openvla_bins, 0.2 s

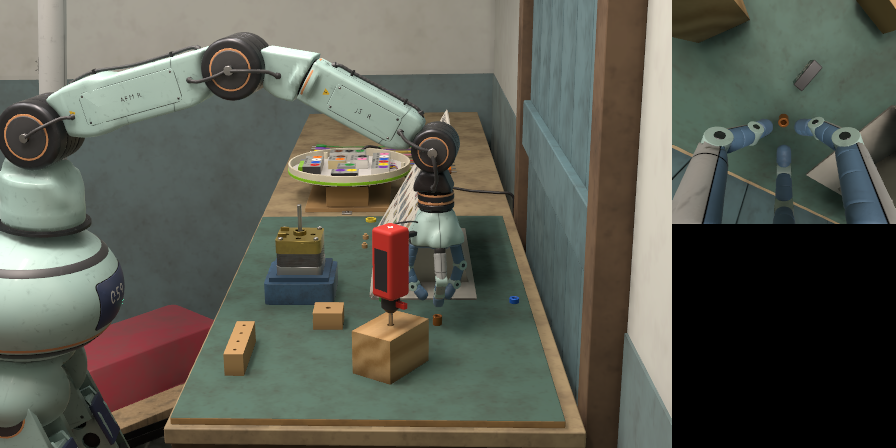R 168 117 1732, 3 96 29, -7 -29 96, 30, tips 0 -23 147, 20 11 146, -20 11 147. Base. Camera 693, -2 -96 -29

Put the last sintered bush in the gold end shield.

129 136 131 128 128 128 54 128 128 128 128 128 128 128 128 128 128 128 128
